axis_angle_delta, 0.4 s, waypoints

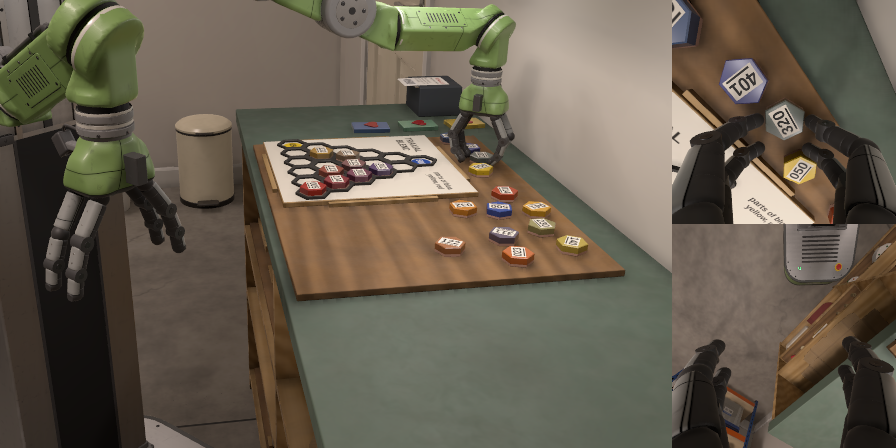R 393 -237 147, 0 0 -100, 0 100 0, 126, tips 18 -74 147, 18 74 147, -18 74 147, -18 -74 147. L 395 669 31, 0 -1 -100, 99 14 0, 45, tips 18 30 146, 18 -30 147, -18 -30 146, -18 30 146. Base. Camera 1070 -756 554, -54 74 -40, 81 59 2

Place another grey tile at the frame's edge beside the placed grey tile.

right position: 0.0 0.0 0.0; rotation: 0.87 -0.49 -0.01 0.1
left position: 0.0 -0.1 1.1; rotation: 0.84 -0.54 0.07 0.1; gripper: 2.5; thumb: 0.0 -0.5 -0.1; index: 0.0 0.7 -0.1; middle: 0.0 0.7 -0.1; ring: 0.0 -0.7 -0.1
base: 0.0 0.0 0.0
